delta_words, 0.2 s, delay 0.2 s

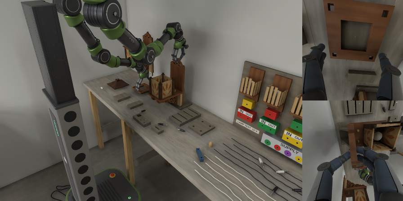R 176 553 1531, -7 100 -3, -80 -7 -60, 9, tips 0 -11 144, 12 15 146, -12 14 147. L -77 854 1732, 0 100 0, 80 0 59, 126, tips 0 75 145, 12 -73 147, -12 -74 147. Base. Camera 1711, -1 50 87, 100 3 0

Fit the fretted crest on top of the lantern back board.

R down 1 near 1 tipaway 0 open 14t500490501i500508500m500508500 L right 1 away 1 tipaway 0t500500500i500500500m500500499 B500500500
